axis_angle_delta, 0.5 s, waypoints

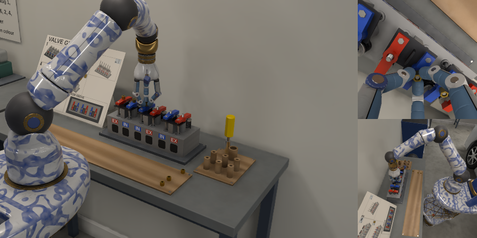R 567 11 145, 0 0 -100, -11 99 0, 8, tips 0 -12 147, 11 5 147, -10 7 147. Base. Camera -567 -798 737, 78 46 -43, 52 -85 4

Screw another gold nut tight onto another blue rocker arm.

position: 0.0 0.0 0.0; rotation: 0.00 0.00 -1.00 64.6; gripper: 0.0; thumb: 0.0 1.2 -0.6; index: -1.7 -0.8 -1.1; middle: 1.5 -1.0 -1.0
base: 0.0 0.0 0.0
